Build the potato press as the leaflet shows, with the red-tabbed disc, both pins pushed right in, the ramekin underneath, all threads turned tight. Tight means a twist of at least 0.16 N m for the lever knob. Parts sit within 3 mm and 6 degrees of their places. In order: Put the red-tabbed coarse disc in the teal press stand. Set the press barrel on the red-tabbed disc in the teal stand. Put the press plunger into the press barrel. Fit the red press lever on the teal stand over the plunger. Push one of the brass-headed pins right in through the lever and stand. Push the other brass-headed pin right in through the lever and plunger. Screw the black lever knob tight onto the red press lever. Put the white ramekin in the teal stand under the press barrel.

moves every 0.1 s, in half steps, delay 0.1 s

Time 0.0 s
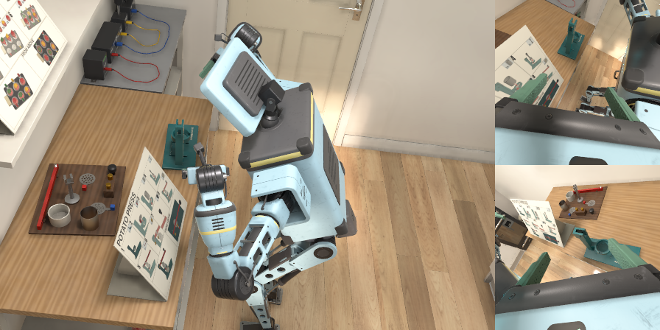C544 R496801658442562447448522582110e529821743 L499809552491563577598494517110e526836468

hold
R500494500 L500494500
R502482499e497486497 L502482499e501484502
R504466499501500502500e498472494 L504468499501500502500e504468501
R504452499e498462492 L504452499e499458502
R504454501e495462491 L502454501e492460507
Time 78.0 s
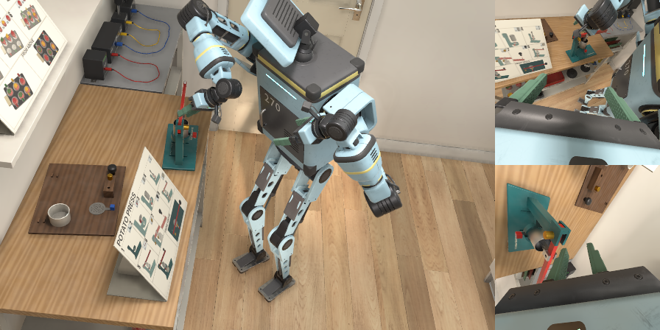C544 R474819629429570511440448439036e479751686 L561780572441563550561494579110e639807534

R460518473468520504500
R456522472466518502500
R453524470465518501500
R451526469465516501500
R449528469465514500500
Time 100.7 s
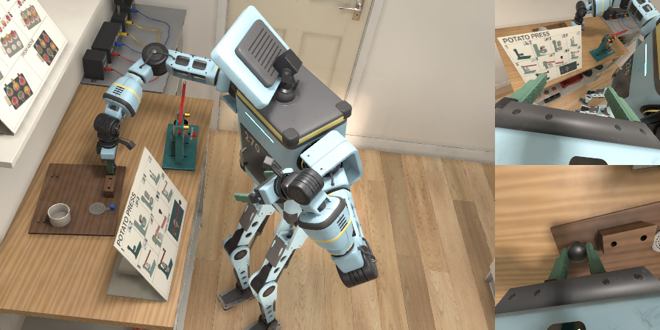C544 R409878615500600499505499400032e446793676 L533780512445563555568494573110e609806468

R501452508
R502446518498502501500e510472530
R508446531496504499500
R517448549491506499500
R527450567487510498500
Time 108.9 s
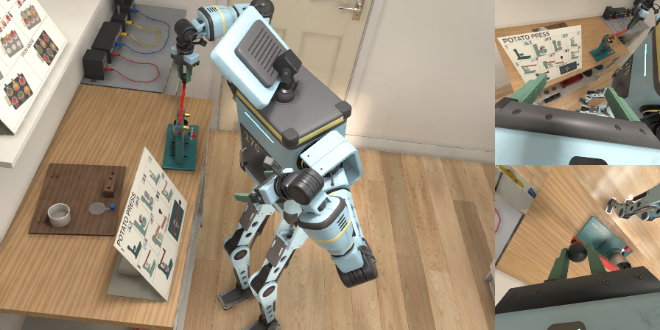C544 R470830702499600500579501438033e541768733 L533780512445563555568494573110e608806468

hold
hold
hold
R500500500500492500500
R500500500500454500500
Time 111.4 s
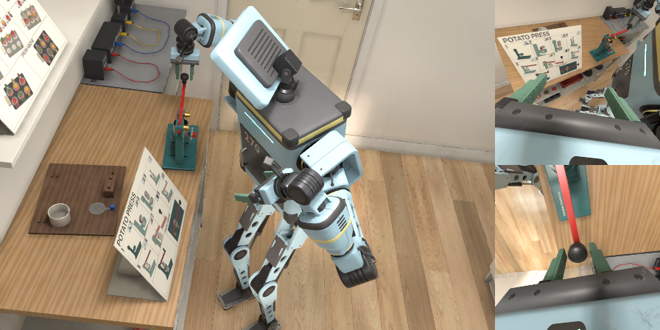C544 R470830702499600501401499485044e536795739 L533780512445563555568494574110e608807468

R500500500500392500500
R500500500502392499500
R500500500502390499500
R500500500502390499500e504492499
R500500500500394500500
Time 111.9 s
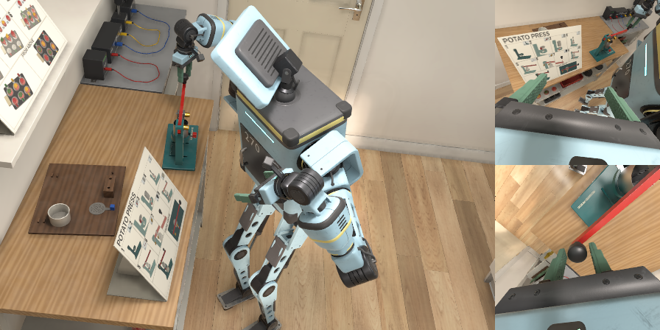C544 R470830702498600501460500408044e535796739 L533780512445563555568494573110e609806468

R502500499500428500500
hold
R500500500
hold
R500500500500500500496
R500500500
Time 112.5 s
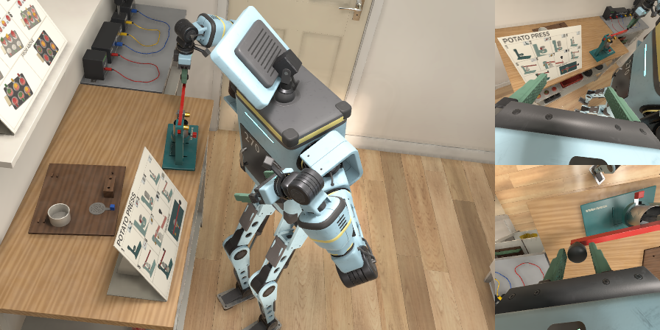C544 R470830702498600500501500400044e536796739 L533780512445563555568494574110e608806468

R500500500500500500496
hold
R500500500500500500496
hold
R500500500500500500496
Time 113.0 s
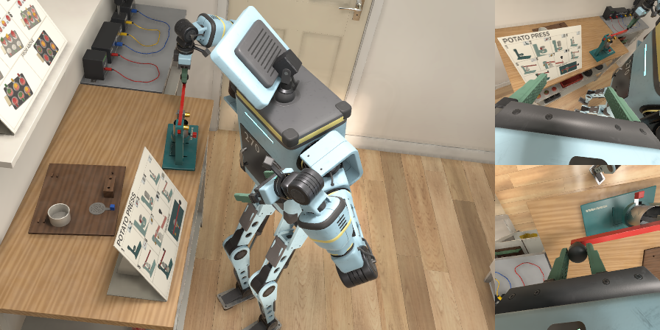C544 R470830702498600500501500400033e536796739 L533780512445563555568494573110e608806468

hold
R500500500500502500500
R500500500500538500500
R500500500500582500500
R500500500500606500500e504480499
R500500500498612501500
R498500501498612501500e506482498
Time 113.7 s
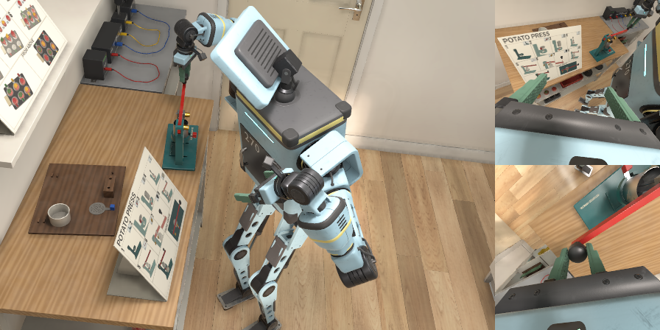C544 R470830702499600501454500411033e537792738 L533780512445563555568494573110e608806468

R498500501498612501500
R498500501499612503500
R500500500501612502500e508478497
R500500500500612500500
R500502500498612501500
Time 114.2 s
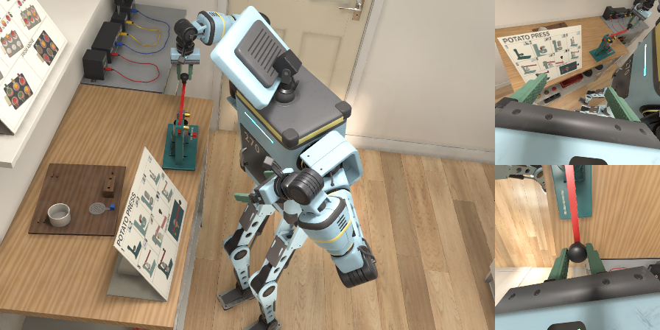C544 R470830702498600501400499495033e538786738 L533780512445563555568494573110e608806468

R500502500498612501500e507478496
R500500500501612502500
R500502500501612502500
R500502500500612500500e504474492
R500502500500612500500
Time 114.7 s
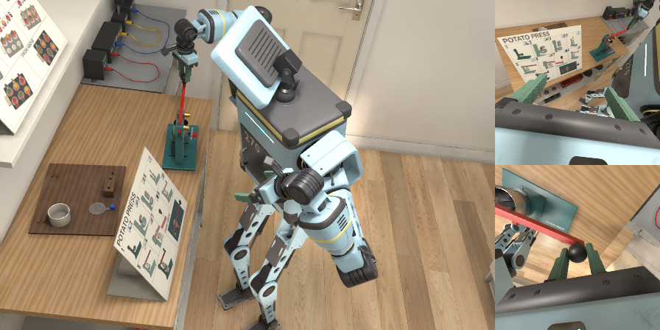C544 R470830702499600500445499583033e540779736 L533780512445563555568494573110e608806468

R500502500500612500500
R500502500503610501500e503470490
R499500498502612499500
R499500498500612500500
R499502498500612500500e502466487
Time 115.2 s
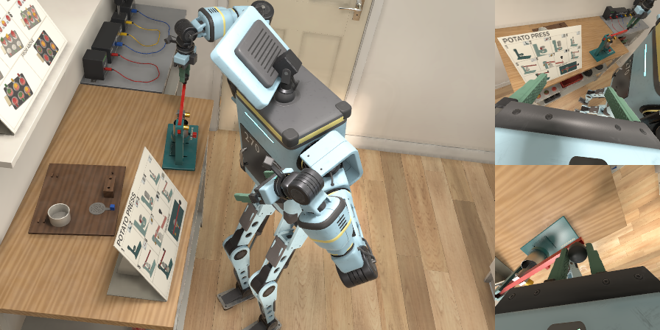C544 R470830702499600500544500590033e541771734 L533780512445563555568494574110e608807468

R500500500500612500500
R500500500500612500500e501466485
R499500498500612500500
R499500498498612501500
R499500498499610503500e500462481
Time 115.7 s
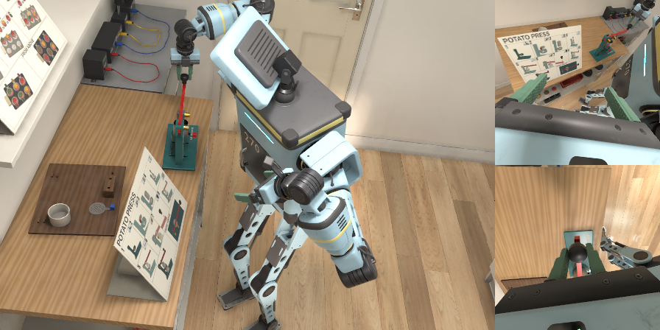C544 R470830702499600501600501508033e541761729 L533780512445563555568494574110e608807468

R499500498501608502500
R499502498500574500500
R499502498500530500500
hold
hold
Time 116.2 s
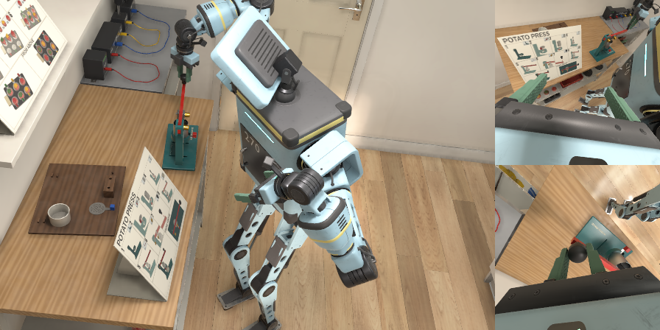C544 R469830702499600501579501438033e540752725 L533780512445563555568494573110e608806468

R500500500500500500511
hold
hold
hold
R500500500500496500500
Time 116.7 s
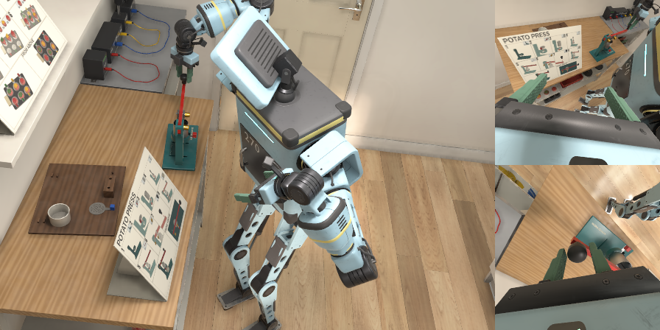C544 R469830702499600501578501438044e540752725 L533780512445563555568494574110e608806468

R502500499500464500500e505522513
R500500500500422500500e507562533
R500500500500398500500e504572537
R500502500500392500500
R500500500500388500500
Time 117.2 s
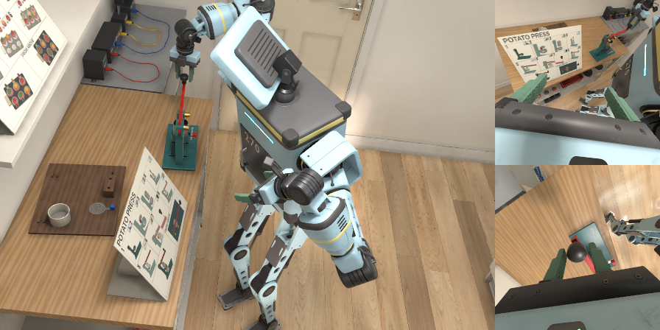C544 R470830702499600500598501481044e541762730 L533781512445563555568494573110e608807468

R500500500502386499500e497538516
R500500500502388499500
R500500500500388500500
R500500500500390500500e498536511
R500500500500388500500
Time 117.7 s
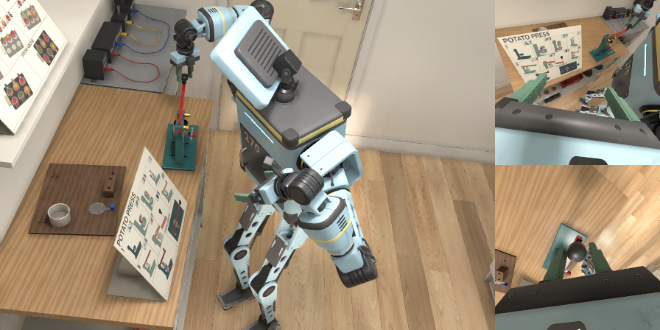C544 R470830702499600500566501575044e541771734 L533780512445563555568494573110e608807468

R500500500502388499500
R500500500502388499500e494530508
R500500500500390500500
R498500501500390500500
R500500500502390499500e494528506
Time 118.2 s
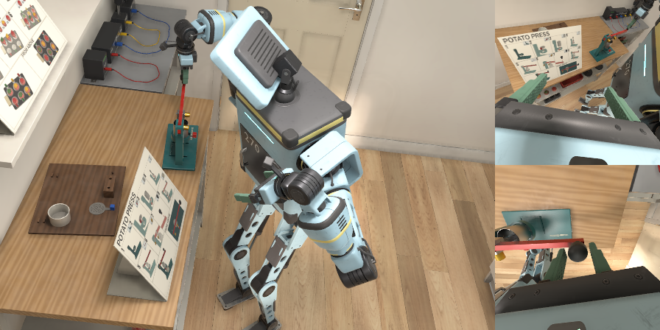C544 R470830702498600500469499595044e539780736 L533780512445563555568494574110e608807468

R500500500502392499500
R500500500500392500500e497512503
R500500500500390500500
R500500500502388499500
R500502500501388497500e491524503
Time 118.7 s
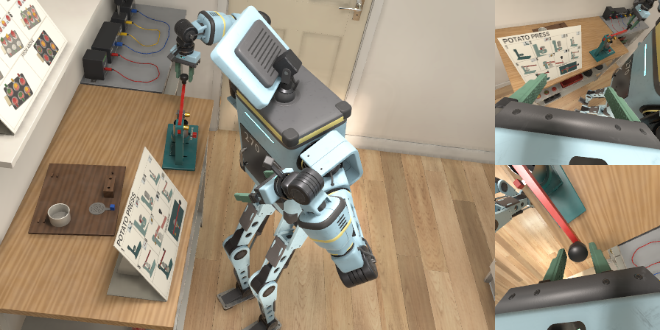C544 R470830702498600500403498524044e539785737 L533780512445563555568494573110e608806468

R500500500501390497500
R500500500500388500500e494526502
R500498500500388500500
R500500500502388499500e492522503
R500500500502390499500
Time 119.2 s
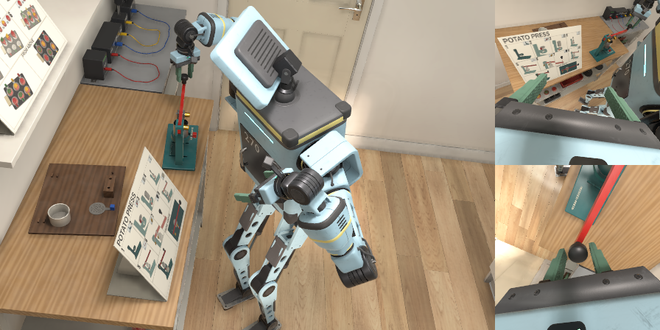C544 R470830702498600500430499428044e537791738 L533780512445563555568494574110e608807468

R500500500502388499500e492522503
R500500500500418500500
R500500500500462500500
hold
hold
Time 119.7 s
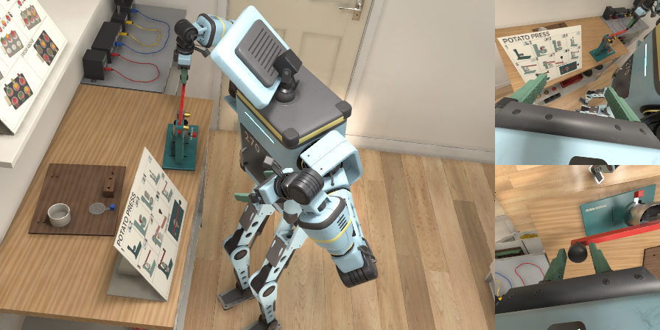C544 R470830702498600500501500400044e536796739 L533780512445563555568494573110e608806468

R500500500500500500496
hold
R500500500500500500496
hold
R500500500500500500496
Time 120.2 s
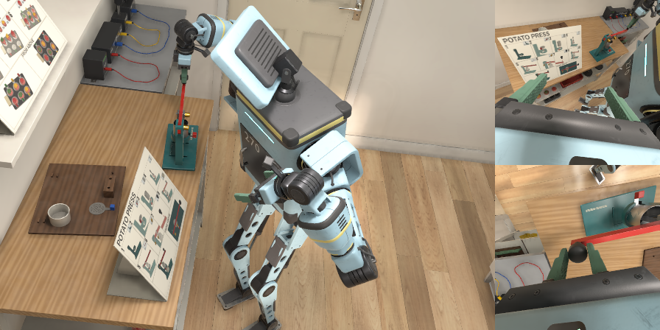C544 R470830702498600500501500400036e536796739 L533780512445563555568494573110e608806468

hold
R500500500500500500496
hold
R500500500500510500500
R500500500500550500500
R500500500500590500500e504486499
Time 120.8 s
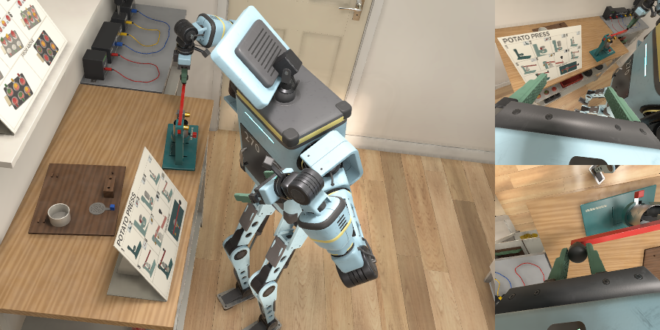C544 R470830702498600500499500400033e536795739 L533780512445563555568494573110e608806468

R500500500498608501500
R500500500498612501500e508482497
R501500502498612501500
R501502502498614501500e506480498
R498500501500614500500
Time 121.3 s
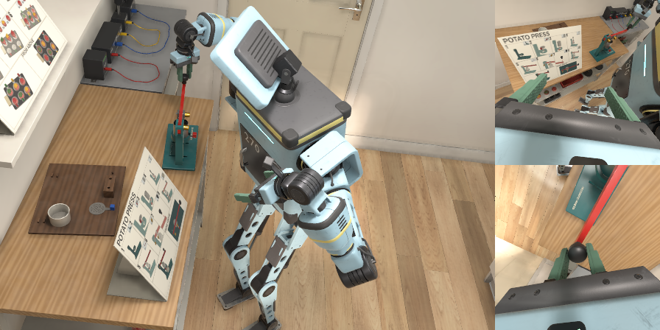C544 R470830702499600500419499442033e537790738 L533780512445563555568494574110e608807468

R498502501501612502500e505478496
R500502500501612502500
R501500502499612503500e509478495
R501502502499610503500
R500502500500612500500e505476496
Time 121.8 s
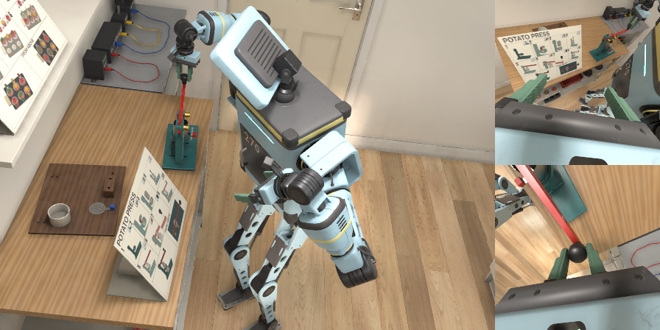C544 R470830702499600500409499541033e539784737 L533780512445563555568494573110e608806468

R500502500500612500500
R498502501501612502500
R500502500501612502500e506472492
R500502500502612499500
R500502500500612500500e501470491
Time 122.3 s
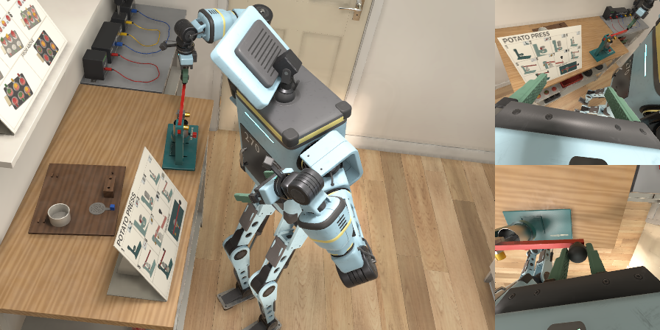C544 R470831702498600500489500599033e540776735 L533780512445563555568494574110e608806468

R500502500500612500500
R502500499500612500500e502468489
R499500498500612500500
R499502498500612500500e501466485
R499502498500612500500
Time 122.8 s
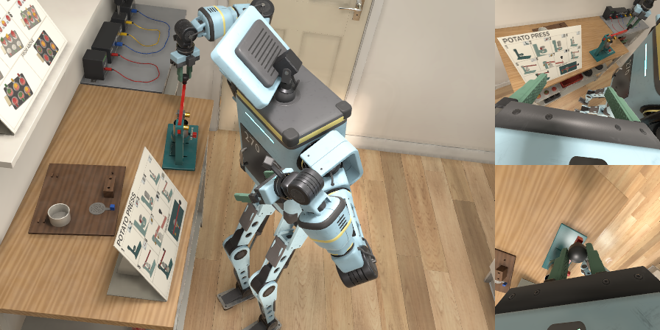C544 R470831702499600500580501560033e541768733 L533780512445563555568494573110e608806468

R501500497500612500500e501464485
R501500497498614501500
R499502498498612501500
R499502496500602500500e495464480
R499500496501562502500
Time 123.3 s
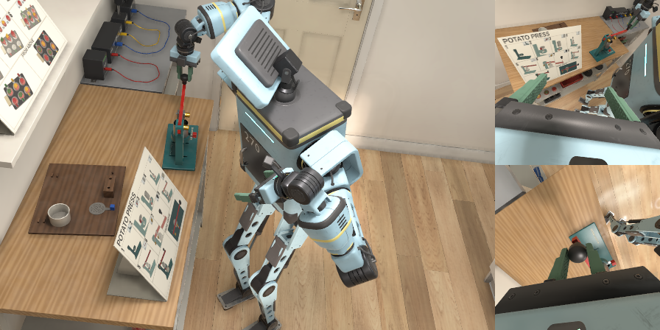C544 R470831702499600500592501462033e541757728 L533780512445563555568494573110e608806468

hold
hold
R499502498
R499502498500498500511
hold
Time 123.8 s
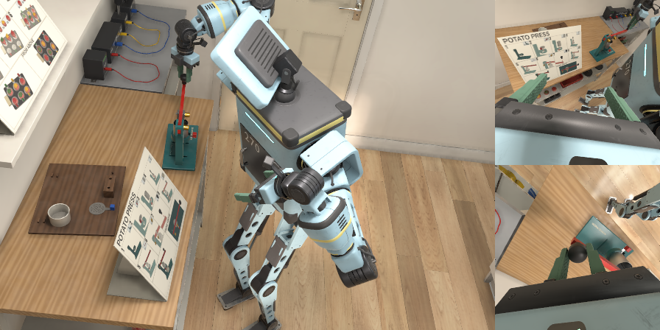C544 R470831702498600501578502438033e540754726 L533780512445563555568494574110e608806468

hold
hold
R500500500500490500500
R500500500500450500500
R500500500500410500500e503536520
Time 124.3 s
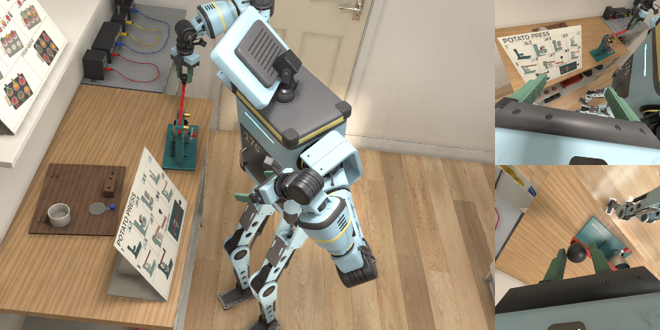C544 R469831702499600501583502444044e540755726 L533780512445563555568494574110e608806468

R500500500500392500500
R501500502500388500500
R500500500502388499500e499542517
R500500500502390499500
R500500500502388499500
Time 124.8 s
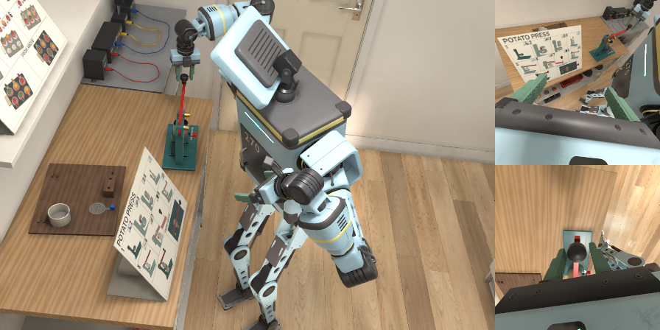C544 R470831702498600501592501539044e541765731 L533781512445563555568494574110e608806468

R500500500500386500500e497536516
R500500500500388500500
R501500502502388499500e496534512
R500500500502388499500
R499500498500390500500
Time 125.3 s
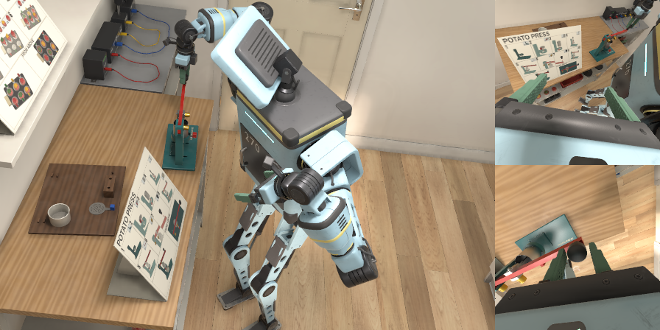C544 R470831702498600501512499599044e540774735 L533781512445563555568494573110e609806468

R500500500500388500500e494532508
R501500502502388499500
R498500501502388499500e494530506
R500500500502388499500
R500500500500388500500
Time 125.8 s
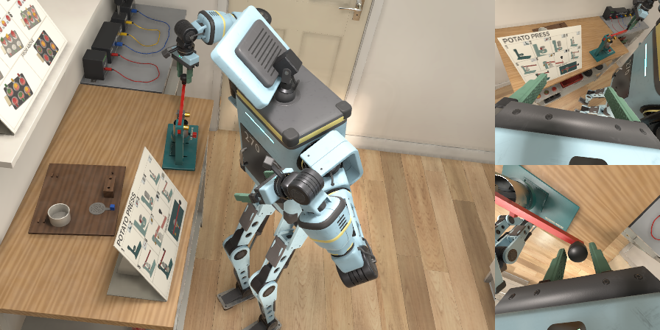C544 R470831702498600501421498561044e539782737 L533781512445563555568494574110e608806468

R500500500499388498500e494526506
R500500500501388497500
R498500501502388499500e491526505
R500500500500388500500
R500500500500388500500e494524502
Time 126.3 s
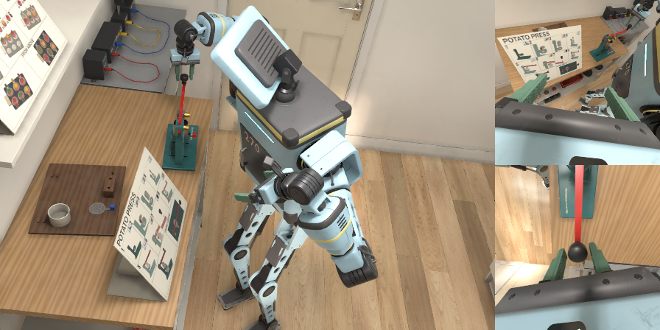C544 R470831702498600500407499463044e538789738 L533780512445563555568494573110e608806468

R500500500502388499500
R500500500502388499500e492522503
R500500500502388499500
R500500500502398499500e494520502
R500500500500440500500
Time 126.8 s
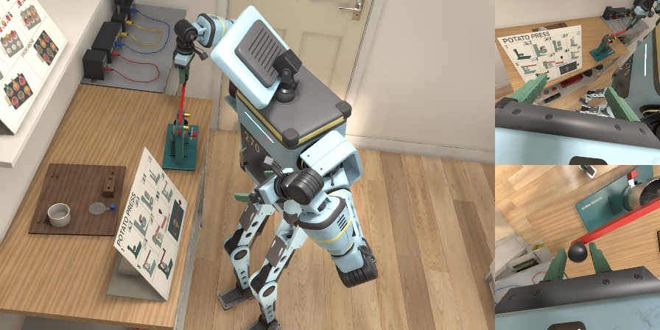C544 R470831702498600501484500401044e536794739 L533780512445563555568494573110e608806468

R500500500500480500500
hold
hold
R500500500500500500496
hold
R500500500500500500496
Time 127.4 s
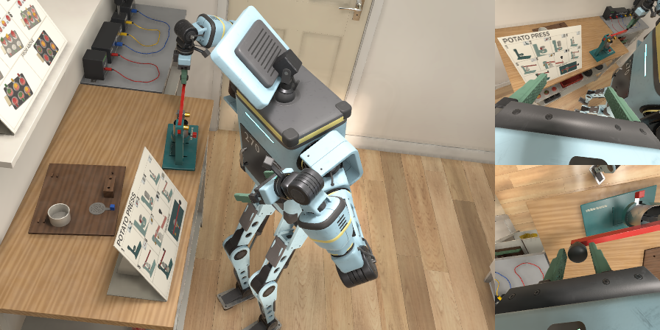C544 R470831702498600500501500400043e536796739 L533780512445563555568494574110e608806468

R500500500500500500496
hold
R500500500500500500496
hold
R500500500500500500496
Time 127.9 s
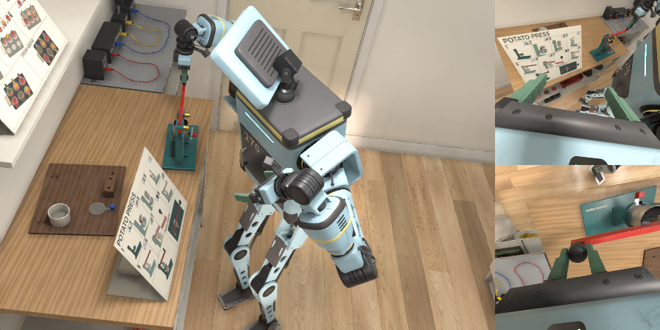C544 R470831702498600500501500400033e536796739 L533780512445563555568494573110e608806468

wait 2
R500500500500510500500
R500500500500550500500
R500500500500592500500e504484499
R500500500498610501500
R500500500498612501500e508482497
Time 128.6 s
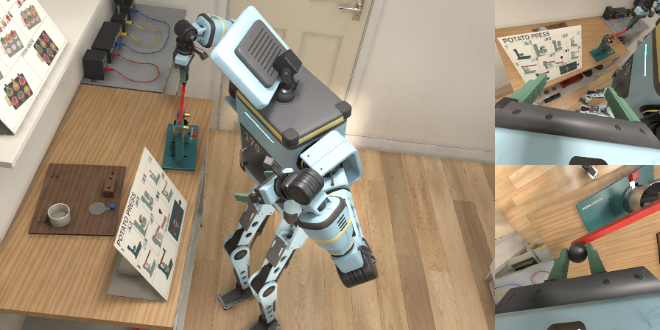C544 R470831702498600501467500406033e536794739 L533780512445563555568494574110e608806468

R500500500498612501500
R500500500498612501500e506480498
R500500500499612503500
R500502500501610502500e508480497
R500502500500610500500
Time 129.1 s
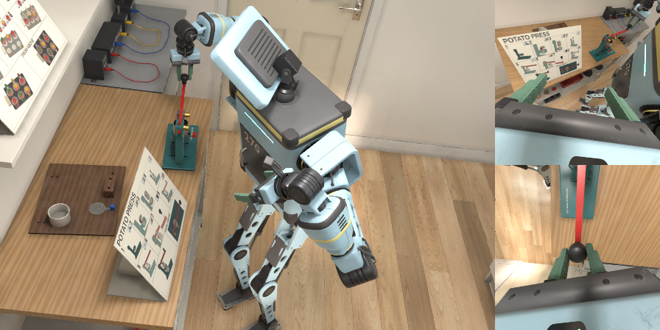C544 R470831702498600500402498481033e538788738 L533780512445563555568494573110e608806468

R500500500498612501500e505478496
R500500500499612503500
R500502500501612502500e507476496
R500502500500612500500
R500502500500612500500
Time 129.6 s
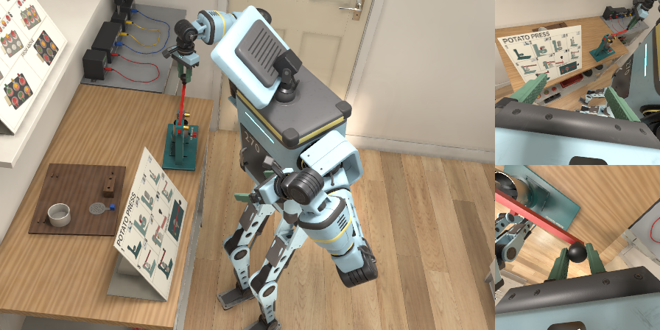C544 R470831702499600500433499574033e539782737 L533780512445563555568494573110e608806468

R500502500500612500500e506474494
R500502500501612502500
R500502500501612502500
R500502500502612499500e501468491
R499500498500612500500
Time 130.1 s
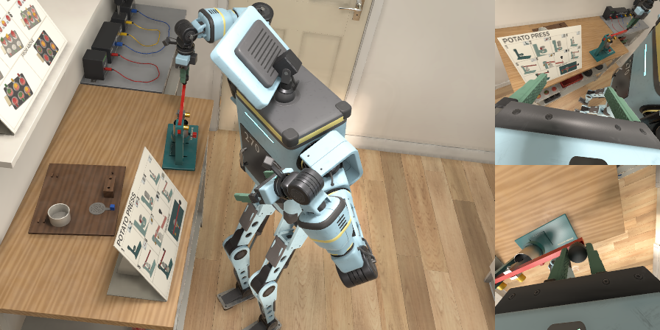C544 R470831702498600500530501595033e541773734 L533780512445563555568494574110e608806468

R499500498500612500500
R501502497500612500500e500466487
R501500497500612500500
R499500498498612501500
R499502498498612501500e499466484
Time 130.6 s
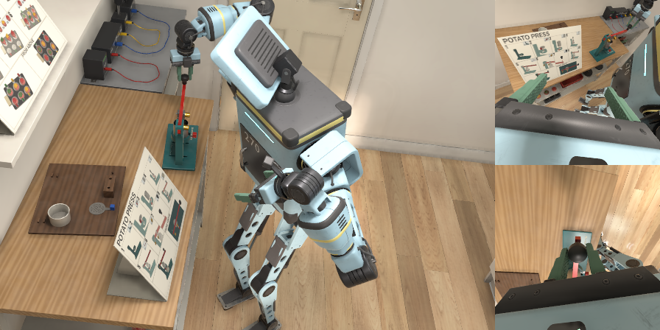C544 R470831702498600501597501523033e541764731 L533780512445563555568494573110e608806468

R499500498498612501500
R499500498498602501500
R499500498500562500500
hold
hold
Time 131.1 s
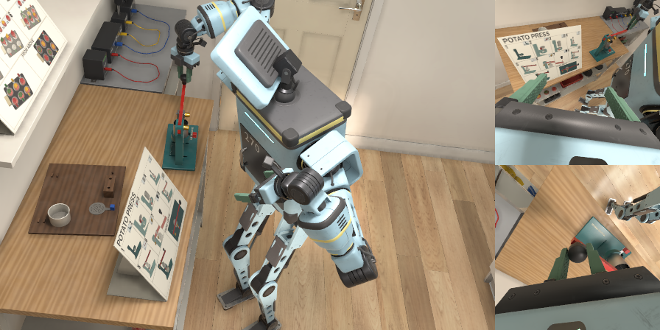C544 R470831702499600500579501439033e540755726 L533780512445563555568494574110e608806468

R499502498500500500512
Re502508506
hold
hold
hold
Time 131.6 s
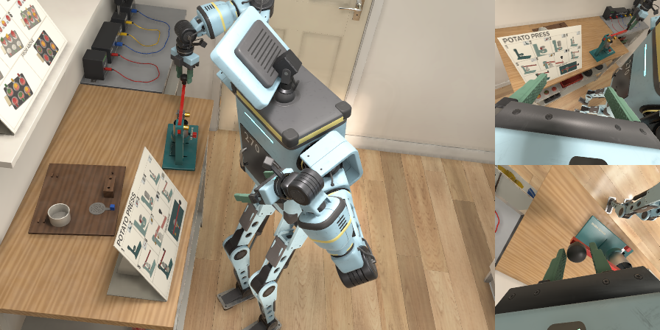C544 R469831702499600501578501438045e540756727 L533780512445563555568494574110e608807468

R500500500500470500500
R500500500500426500500
R500500500500396500500e505540520
R501500502500390500500
R500500500500388500500
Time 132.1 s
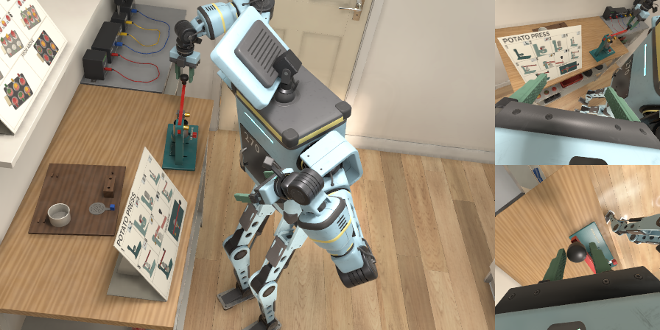C544 R470831702499600500598501479045e541760729 L533780512445563555568494573110e608807468

R500498500502388499500e499538517
R500500500502388499500
R500500500500390500500
R500500500500388500500e498536513
R500500500500388500500
